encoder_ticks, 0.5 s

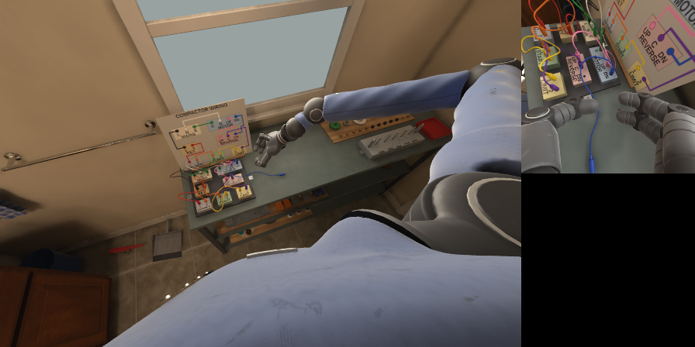R joints 72 63 -103 120 -32 -14 154, 647 -195 997, 29 51 -81, 92 -39 9, 27, tips 0 -26 159, 15 25 160, -15 24 160. Torso joints 933. Base. Head -19 58. Camera 120 -32 1734, 49 -17 -85, -33 -94 0
2873,2763,875,3418,1687,1887,3802,27,0,-26,159,15,25,160,-15,24,160,933,0,0,2048,1830,2711

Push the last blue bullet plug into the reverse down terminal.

2989,2618,778,3385,1272,1842,3944,27,0,-26,159,15,25,160,-15,24,160,932,0,0,2048,1830,2711
